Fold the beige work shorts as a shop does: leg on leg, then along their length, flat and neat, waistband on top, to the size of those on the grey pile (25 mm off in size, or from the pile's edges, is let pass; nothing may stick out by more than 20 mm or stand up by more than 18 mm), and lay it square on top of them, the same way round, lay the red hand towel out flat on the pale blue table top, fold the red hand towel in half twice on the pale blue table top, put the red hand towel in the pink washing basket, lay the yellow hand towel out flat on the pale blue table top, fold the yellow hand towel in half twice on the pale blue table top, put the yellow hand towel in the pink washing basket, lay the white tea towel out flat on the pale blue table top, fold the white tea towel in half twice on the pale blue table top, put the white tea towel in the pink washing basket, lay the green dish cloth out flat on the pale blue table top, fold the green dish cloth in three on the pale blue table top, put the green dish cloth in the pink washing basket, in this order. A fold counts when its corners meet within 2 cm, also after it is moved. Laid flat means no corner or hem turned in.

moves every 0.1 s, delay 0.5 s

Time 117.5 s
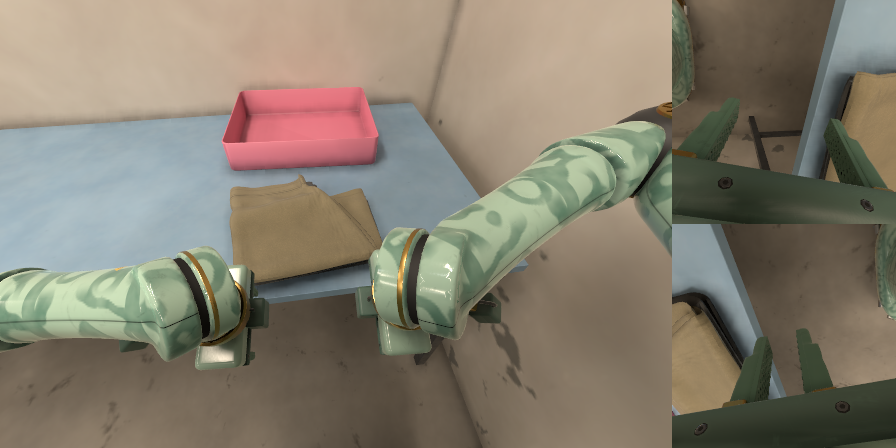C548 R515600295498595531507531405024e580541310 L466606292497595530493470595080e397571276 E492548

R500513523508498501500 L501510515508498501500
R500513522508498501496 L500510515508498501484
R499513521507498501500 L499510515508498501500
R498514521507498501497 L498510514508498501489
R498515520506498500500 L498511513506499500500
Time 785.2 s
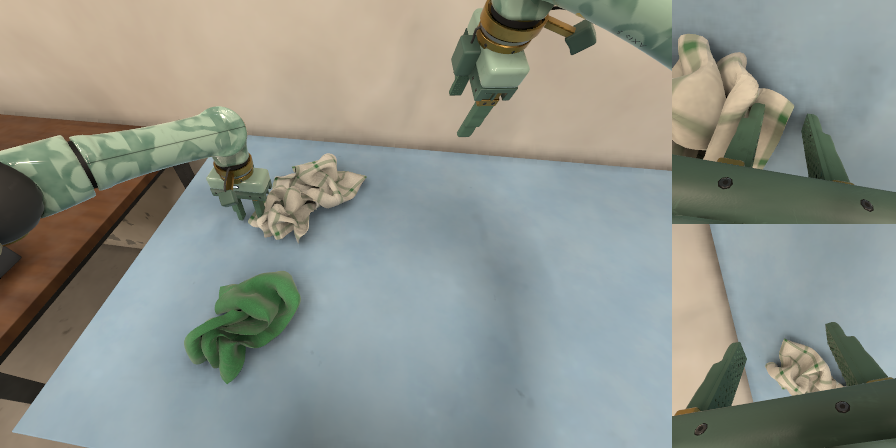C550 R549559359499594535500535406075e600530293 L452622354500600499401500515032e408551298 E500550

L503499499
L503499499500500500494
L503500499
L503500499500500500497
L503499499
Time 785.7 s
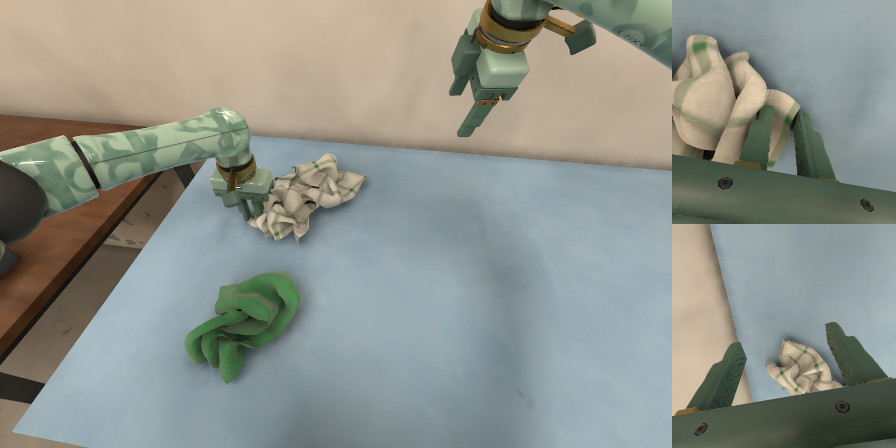C550 R549559359499594535500535406075e600530293 L454622354500600500401500515016e409551298 E500550

L503499499
hold
hold
L500500499500500500495
hold
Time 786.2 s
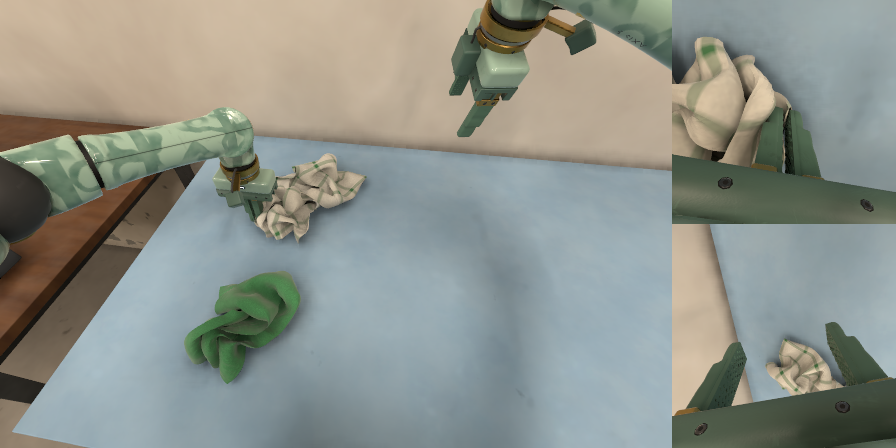C550 R549559359499594535500535406075e600530293 L455622354500600500401500515005e410551299 E500550

hold
L500499500
hold
hold
hold
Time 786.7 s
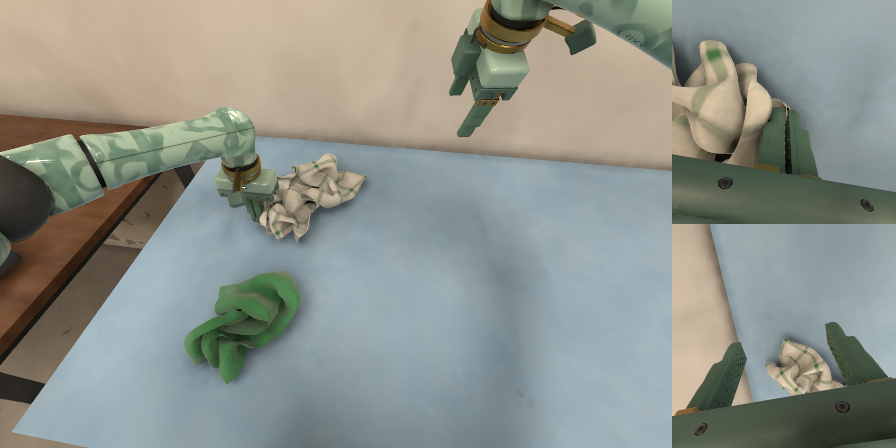C550 R549559359499594535500535406075e600530293 L456622353500600500401500515002e410551299 E500550

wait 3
R503499497500500502500 L500491499
R506499495501500504500 L500480500501502500500
R509499492501500506500 L501468500502503500500
R511500490501500507500 L502460500502503499500
R512500490501500508500 L503458499502504499500
R512500490501500508500 L503459499502504500500
R511500489501500509500 L504461500503504500500
R511499489501500509500 L504462500503505501500
R511499489501500509500 L505464500505508502500
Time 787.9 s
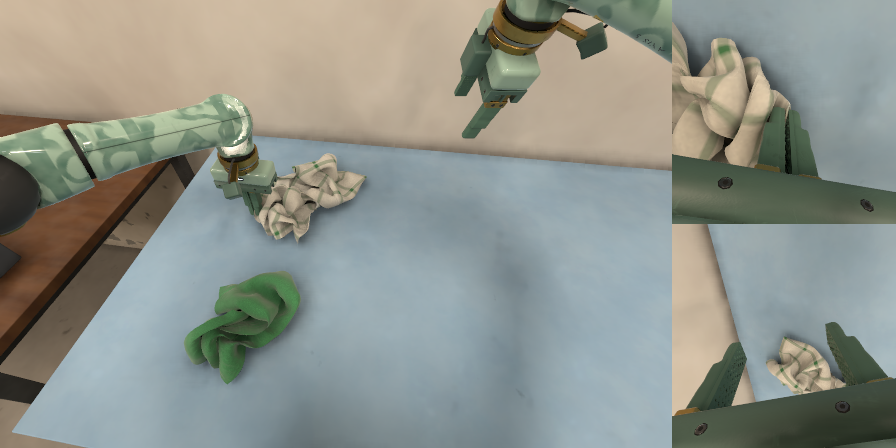C550 R552559357493593536498536407075e606532289 L456612354500600502402500518002e408545299 E500550

R511500490501500509500 L506465501508511502500
R510501489501500510500 L507466501509512503500
R510501489501500510497 L509467500509512503500
R510501488501500510500 L511467500510511503500
R510502488501500509500 L512468500510511503500
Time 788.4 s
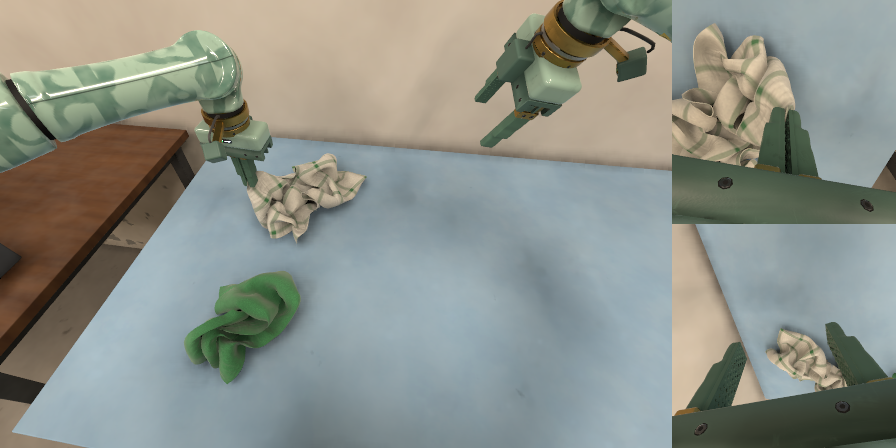C550 R558559352479590538492537407075e616536281 L458591354500600507403498526002e406534298 E500550

R510502489501500509500 L513469500509512503500
R509502489501500510500 L514470500509512503500
R509502489501500510500 L515470500509512503500
R508502489502500510500 L515470500509512503500
R507502489502500510500 L515470499509512503500
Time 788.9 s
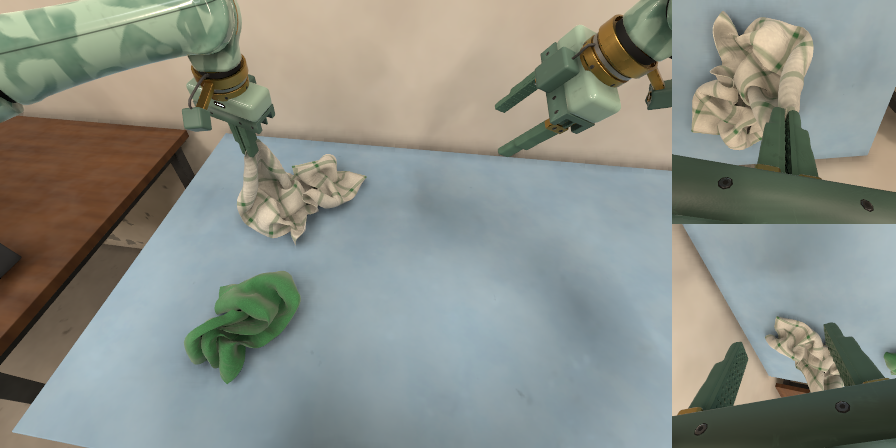C550 R564559346464584540486537408072e625541270 L462573354499597524411488544002e405526297 E500550

R506502490501500509497 L515470499510511503500
R505502490501500509500 L514471499510510504500
R505502491501500510500 L514471500510510505500
R504502491501499510500 L514472500510509506500
R503502491501499510500 L514472499511508508500
